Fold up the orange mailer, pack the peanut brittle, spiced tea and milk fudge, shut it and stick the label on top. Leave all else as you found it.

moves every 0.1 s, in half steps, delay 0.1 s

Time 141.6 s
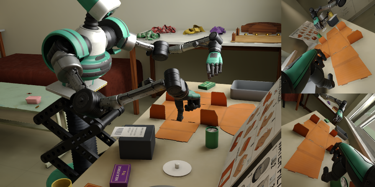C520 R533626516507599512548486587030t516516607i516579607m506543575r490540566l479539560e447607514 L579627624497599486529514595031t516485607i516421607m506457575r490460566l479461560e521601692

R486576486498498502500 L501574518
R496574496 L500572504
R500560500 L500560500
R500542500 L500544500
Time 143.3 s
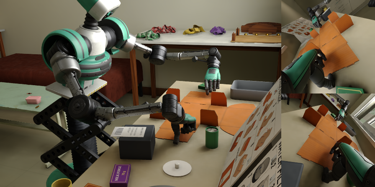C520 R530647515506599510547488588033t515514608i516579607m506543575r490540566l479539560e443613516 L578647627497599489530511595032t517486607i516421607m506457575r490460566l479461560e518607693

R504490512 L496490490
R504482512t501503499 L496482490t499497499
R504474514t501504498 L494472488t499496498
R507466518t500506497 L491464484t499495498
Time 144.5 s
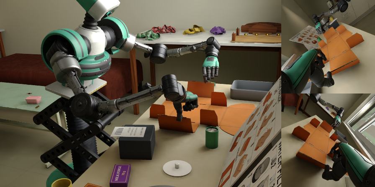C520 R535628528513597522545474585023t516523604i516579607m506543575r490540566l479539560e446612517 L572628615493597476530525592024t515478604i516421607m506457575r490460566l479461560e519606691

R521508545516500493500t501496501 L482506453484500507500t501503501
R521518545516500493500t500494502 L482518453484500507500t501505502
R521526545516500493500t500492503 L483526455484500507500t501507502
R519522541516500491500t500493502 L483524459484500507500t500507502
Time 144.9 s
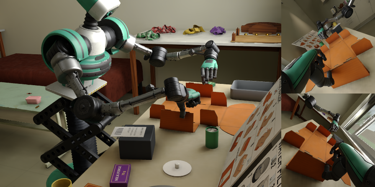C520 R538629536517594531544465583027t516520606i516579607m506543575r490540566l479539560e447615520 L569630606489594467529535589027t516481606i516421607m506457575r490460566l479461560e518609689

R513510536514500492500t500495501 L483510465484500505500t500505501
R507506522t500496500 L487504478
Rt500498500 L496502492t500502500
hold
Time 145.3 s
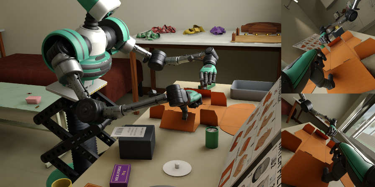C520 R541631542520590538543457580033t516514608i516579607m506543575r490540566l479539560e447619524 L566632600487591459528543586032t516486608i516421607m506457575r490460566l479461560e516613686

hold
Lt500499499
R498500498t499497503i499502504 L500500502t500496499i500503500
R491496482494500504500t499491511i499508513 L504498508502500500500t500494499i500505500
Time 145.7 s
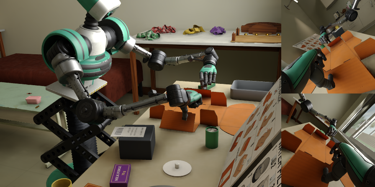C520 R541632542520590538543457580033t516513608i516579608m506543575r490540566l479539560e447619524 L566632600487591459528543586031t516485607i516422607m506457575r490460566l479461560e516613686

R485494464488500506500t498487516i499513517 L507496516506500498500t500495499
R476500445482498511500t498483513i500513513 L511496528510500498500t501495499i501505500e509482516
R472510435478500513500t499487506i501511506 L515496536514500496500t501496500
R476514441480500511500t501493502i501508501 L519502541516500495500t500499500m500500499r500500499
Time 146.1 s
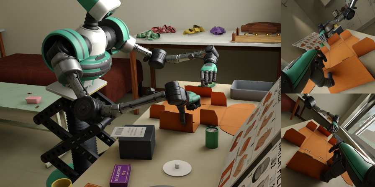C520 R537632533515595529544468584057t514497624i515595625m506543575r490540566l479539560e446616521 L568631605488593464529538588023t516480606i517427607m506457575r490460566l479461560e517611687

R481510455484500509500 L519508543516500495500t500499500i500502499m500500498r500500498l500500498
R485490466490500504500 L517514541516500495500t500498499i500503499m500500497
R489464476 L513516536514500496500t500496499i500503499r500499498
R494448490498502502500 L511510526510500496500t501495499i501504499m500500497r500499498l500499498
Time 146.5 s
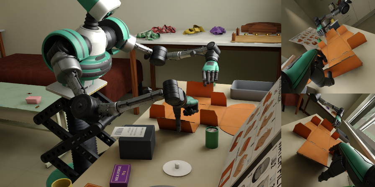C520 R533630523511598519546478586065t515493624i515601625m506543575r490540566l479539560e445612516 L572634614492597476530525592018t516477605i517431607m506457572r490460564l479461558e518607691

R498448510498506502500 L509502520508500498500t500500501i499498501m500500502r500500502l500500502
R507456540496512504500 L507490518i499497501m500500503l500500502
R516464568494516506500 L507478516t500502501l500500502
R523468591490520508500 L507466516
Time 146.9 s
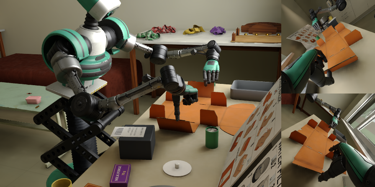C520 R534621530509598516553482583065t515493624i515601625m506543575r490540566l479539560e446611516 L574632618493598479530522593019t517477606i517429607m506457574r490460566l479461559e519606692

R527470601490522508500 L505462520498500500500
R527470607490524508500 L501466522494502500500
R527470605490524506500 L499476524492504502500
R525472603490522506500 L495488526488506504500
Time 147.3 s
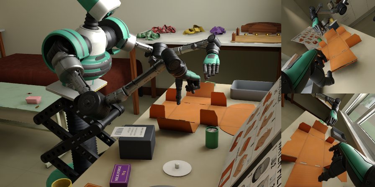C520 R540615551505600506567492574065t515493624i515601625m506543575r490540566l479539560e452611521 L575626623492597476531525592019t517477606i517429607m506457574r490460566l479461559e519604694

R525480597492522506500 L491496526484506507500
R521500579494518506500 L489502528482506507500
R514524558494514504500 L487504528482506509500
R507554534496508502500 L487506524484506507500
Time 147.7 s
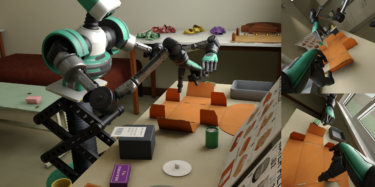C520 R544614567501600501576499565065t515493624i515601625m506543575r490540566l479539560e459610526 L573625627487593466533536587019t517477606i517429607m506457574r490460566l479461559e517605697

R505574518 L489508518486504506500
R502586508500502500500 L490516508490504504500
R500588502 L490522500492504504500
R498578500 L490524490
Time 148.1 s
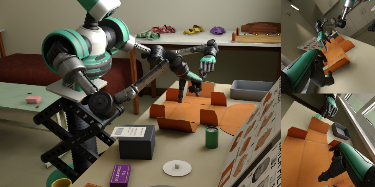C520 R545631571500600500578500563065t515493624i515601625m506543575r490540566l479539560e455617529 L570628630482589458535546582019t517477606i517429607m506457574r490460566l479461559e515609698

R498564498 L492526486
R500546498 L493528482
R500534500 L493526484
R500526500 L492522486e496504500
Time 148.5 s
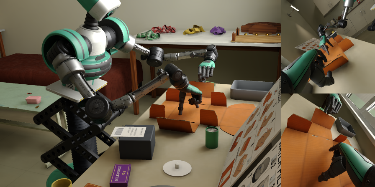C520 R545642570500600500578500563065t515493624i515601625m506543575r490540566l479539560e452621530 L568634627482589457535546582019t517477606i517429607m506457574r490460566l479461559e514611697

R498522500 L494518488
R498516500 L498510494
hold
hold
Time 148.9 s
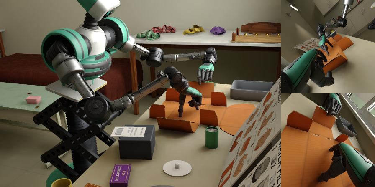C520 R545643571501600500578500563066t514491624i515601625m506543575r490540566l479539560e451621530 L567636626482589457535546582019t517477606i517429607m506457573r490460566l479461559e513611697

R498516498
Rt501502501 Lt500497500i500502500
Lt501495500i501505500
hold
Rt501502501i500501500 Li500505500
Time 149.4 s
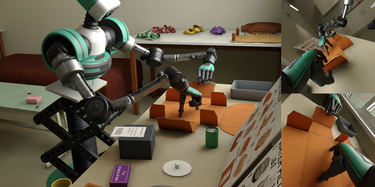C520 R545643571501600500578500563066t515492624i515601625m506543575r490540566l479539560e451621530 L567636626482589457535546581014t517474606i517432607m506457573r490460566l479461559e513611697

Rt501504501i500498501m500500499 Li500505500
Rt500508502i500493502m500500497r500500498l500500498 Lt500499500
Rt500513503i500488503r500500497 Lt500498500i501505500
Ri500489503m500500497l500500497 Lt500497500i501505500
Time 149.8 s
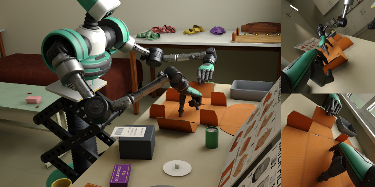C520 R545643571501600500578500563065t514492624i515600625m506544573r490540565l479539559e451621530 L567636626482589457535546581009t518472606i518437608m506457573r490460566l479461559e513611697

Rm500500497r500500497 Lt500496500
Ri501490502m500500497r500500497l501500497 Lt500496500i500505500
Lt500496500i500505500
Rm500500497r500500497l501501498 Lt500497500i500505500
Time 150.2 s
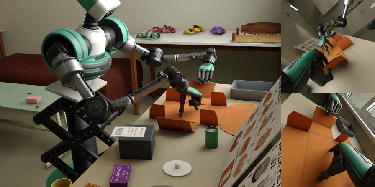C520 R545643571501600500578499563062t514493624i515597626m506544569r490540562l479539556e451621530 L567636626482589457535546581002t518467607i518443608m506457573r490460566l479461559e513611697

Rm500500497r500500497l500500498 Lt500497500i500501500
Lt500497500i500499500
Rm500500497r500501497l500500498 Lt500497500
Lt500497500
Lt500496500
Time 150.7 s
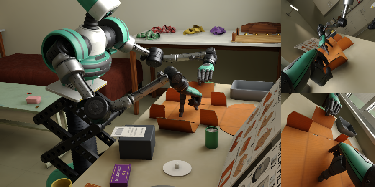C520 R545643571501600500578499563062t514493624i515595627m506544565r491540558l479540553e451621530 L567636626482589457535546582000t518463607i519444608m506457573r490460566l479461559e513611697

Rm500501498r499501499l500501499 Lt500496500
L500500496t500496500
L498488490504500498500t500498498i500503498
Rr500502499l500501499 L493472482508500496500t501492494i502510495m500500499r500500498l500500498
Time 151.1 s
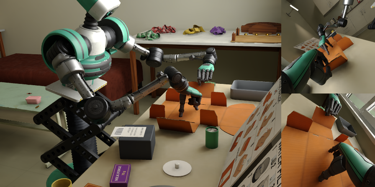C520 R545643571501600500578499563062t514493624i515595627m506545563r490541557l479541552e451621530 L567636625482589458535546582000t518460607i519443608m506456573r490460566l479461559e513611697

L491458476512500496500t502485488i503516489m500500497r500500497
L489454474514500496500t503480485i504518487m500500497l501500497
L487454470514500496500m500500497r500500497
L485456464514500494500i503519486m500500497r500500497l501499498
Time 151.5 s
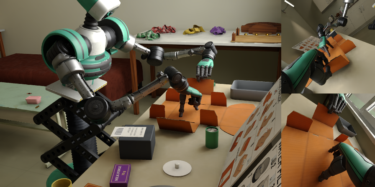C520 R545643571501600500578499563062t515493624i515595627m506545563r490543556l478542551e451621530 L566629621485592464536539585000t518459606i520445607m506456571r491460564l479461557e515609697

L483458461514500494500i504519486m500500497l500500498
L481462457514500494500m500500497r500500497l500500498
L478470453514502494500m500500497l500500498
L478474451514502494500m500500497r499500497l500499498
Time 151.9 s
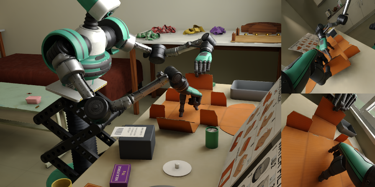C520 R545643571501600500578499563061t514493625i515594627m506545563r490543556l478542551e451621530 L562619613490597476537526589000t517459606i519445608m506456567r491460560l479460554e519605693

L478480449514500496500
L476486447514500496500t504480486m500499498r500499498l500499498
L476492445516502493500
L476498445516502493500t504480487i505521484m500499498r500499499
